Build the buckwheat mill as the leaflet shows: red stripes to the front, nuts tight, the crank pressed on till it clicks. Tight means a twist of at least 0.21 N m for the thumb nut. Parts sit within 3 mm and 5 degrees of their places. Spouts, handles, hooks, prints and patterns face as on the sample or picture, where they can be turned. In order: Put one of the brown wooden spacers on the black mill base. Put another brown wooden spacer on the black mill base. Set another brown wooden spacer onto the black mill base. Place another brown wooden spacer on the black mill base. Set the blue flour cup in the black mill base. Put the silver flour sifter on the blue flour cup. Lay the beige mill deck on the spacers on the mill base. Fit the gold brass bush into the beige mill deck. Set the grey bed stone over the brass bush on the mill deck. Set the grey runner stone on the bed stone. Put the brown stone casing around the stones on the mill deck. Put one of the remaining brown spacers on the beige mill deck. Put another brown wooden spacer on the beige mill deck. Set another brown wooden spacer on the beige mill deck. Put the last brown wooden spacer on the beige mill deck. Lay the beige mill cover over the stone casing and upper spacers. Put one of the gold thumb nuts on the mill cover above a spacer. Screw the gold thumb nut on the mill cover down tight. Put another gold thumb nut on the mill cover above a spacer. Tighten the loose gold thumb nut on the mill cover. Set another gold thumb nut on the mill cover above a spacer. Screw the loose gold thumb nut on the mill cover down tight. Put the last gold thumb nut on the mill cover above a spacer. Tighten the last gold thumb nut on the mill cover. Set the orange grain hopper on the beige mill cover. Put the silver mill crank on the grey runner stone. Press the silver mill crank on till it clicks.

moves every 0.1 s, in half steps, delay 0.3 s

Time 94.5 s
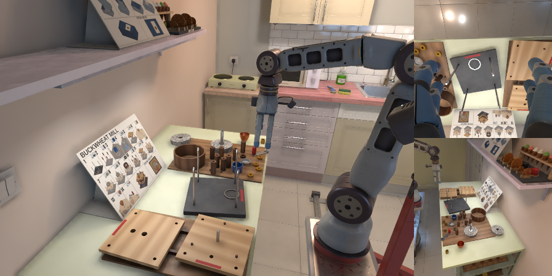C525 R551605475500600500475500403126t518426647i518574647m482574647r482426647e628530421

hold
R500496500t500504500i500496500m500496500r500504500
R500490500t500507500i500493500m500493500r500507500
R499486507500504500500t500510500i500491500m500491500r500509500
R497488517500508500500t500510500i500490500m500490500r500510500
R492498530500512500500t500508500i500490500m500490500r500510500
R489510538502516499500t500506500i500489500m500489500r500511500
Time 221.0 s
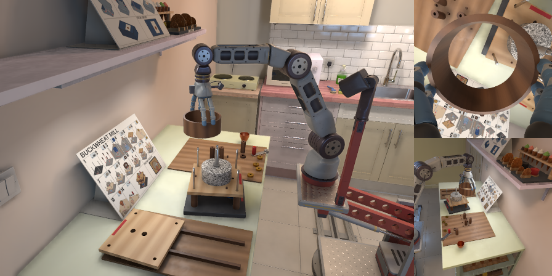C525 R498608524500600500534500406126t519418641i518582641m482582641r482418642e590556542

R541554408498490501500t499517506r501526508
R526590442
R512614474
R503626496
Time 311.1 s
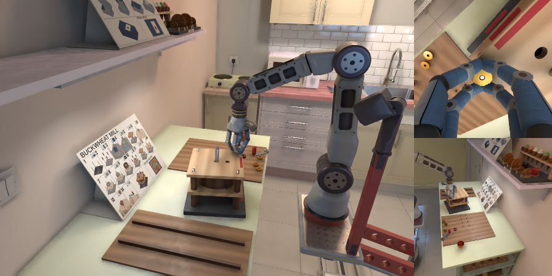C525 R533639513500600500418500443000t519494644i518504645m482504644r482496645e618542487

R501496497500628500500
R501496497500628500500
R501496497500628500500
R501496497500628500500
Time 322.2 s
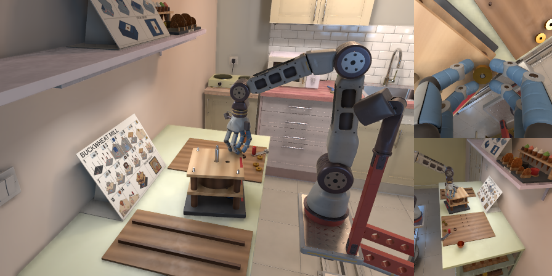C525 R534639513501600500580500561025t519480646i518521646m482518647r482480646e618542487

R517448518500464500500t500499501i500498501r500503500
R532450536500434500500t500498501i500500501r500500501
R547488549500410500500
R553532552500398500500i500499500
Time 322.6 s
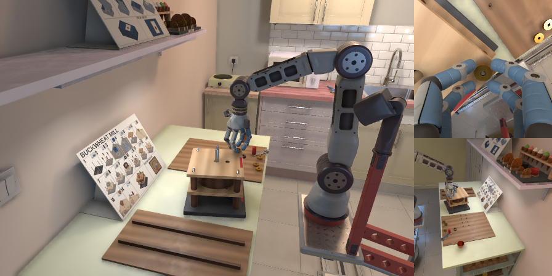C525 R534635513501600500579499562020t519483646i518519645m482514645r482481646e620542487

R553560552499394498500
R549562548500392500500
R543564544500392500500
R539564541500392500500
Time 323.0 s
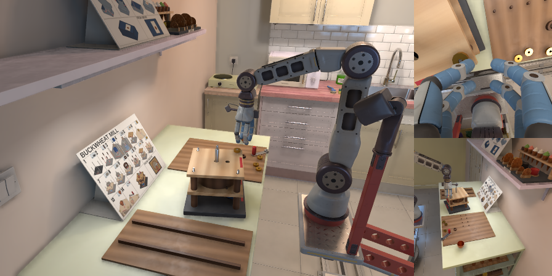C525 R542632522500600500533500594023t519481647i518519646m482518646r482481647e625541485

R537568540502392499500
R537570538502392499500
R537572538500394500500
R537576538500394500500
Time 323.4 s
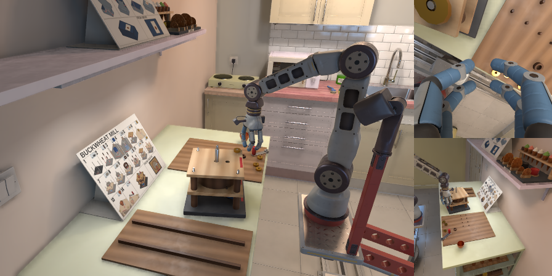C525 R551645531500600499459501591023t519481647i518519646m482518646r482481647e624541486

R540584539500396500500
R539588537500402500500
R530578530500428500500
R519558518503456501500
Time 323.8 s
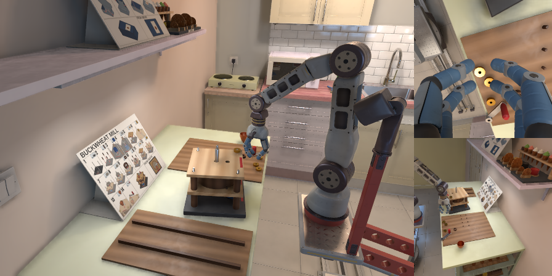C525 R559660539500600499408501539023t519481647i518519646m482518646r482481647e618542491

R509532509503480501500
hold
hold
hold
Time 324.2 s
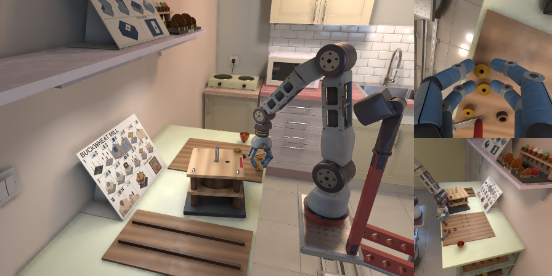C525 R565676545500600499401500488023t519481647i518519646m482518646r482481647e611544500

hold
R499508503499498498500
R498518505
R498524505500498500500
R499520503t500502500i500499500m500499500r500502500
